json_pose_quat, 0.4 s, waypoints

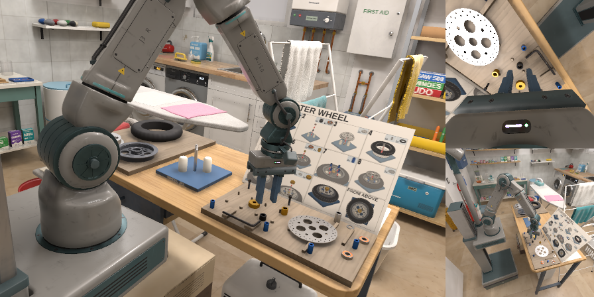R 415 -237 81, 0 0 -100, -75 66 0, 29. Base. Camera -304 -491 482, 82 45 -35, 51 -85 10
{"arm": {"position": [0.415, -0.237, 0.081], "rotation": [0.002, 0.413, -0.911, -0.001], "gripper": 0.029}, "base": [0.000, 0.000, 0.000]}

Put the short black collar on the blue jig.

{"arm": {"position": [0.415, -0.237, 0.038], "rotation": [0.001, 0.420, -0.908, -0.001]}}
